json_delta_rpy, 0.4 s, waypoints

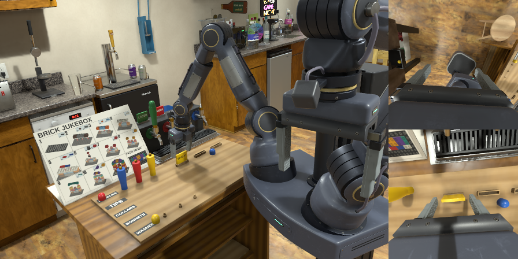R 285 -503 76, 7 -19 -98, -93 -36 0, 78. L 331 370 428, 0 0 -100, 42 -91 0, 110. Base. Camera 631 677 674, -31 -87 -38, -93 36 -8

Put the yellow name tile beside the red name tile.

{"right": {"position": {"x": 0.1, "y": -0.7, "z": -20.9}, "rotation": {"roll": -0.5, "pitch": -0.2, "yaw": 0.1}}, "left": {"position": {"x": -0.2, "y": -0.3, "z": 0.2}}, "base": {"forward": 0.0, "left": -0.1, "turn_left": 0.0}}
